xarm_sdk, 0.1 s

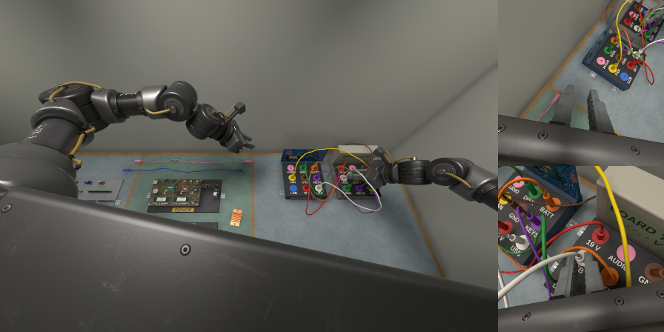R 534 -330 92, 29 50 -82, 86 -51 0, 12. L 506 90 232, 36 -53 -77, -82 -57 0, 21. Base. Head 12 60. Camera 116 13 759, 49 10 -87, 20 -98 0
right.set_servo_cartesian([533.8, -330.3, 92.4, -179.9, -35.0, 59.5])
right.set_gripper_position(90)
left.set_servo_cartesian([506.3, 90.4, 232.3, 179.9, -39.9, -55.3])
left.set_gripper_position(160)
base.move(0.0, 0.0, 0.0)
head.move(11.6, 60.2)

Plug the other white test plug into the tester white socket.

right.set_servo_cartesian([537.4, -327.6, 86.2, -180.1, -34.9, 59.5])
right.set_gripper_position(0)
left.set_servo_cartesian([506.0, 90.5, 232.1, 179.9, -39.9, -55.3])
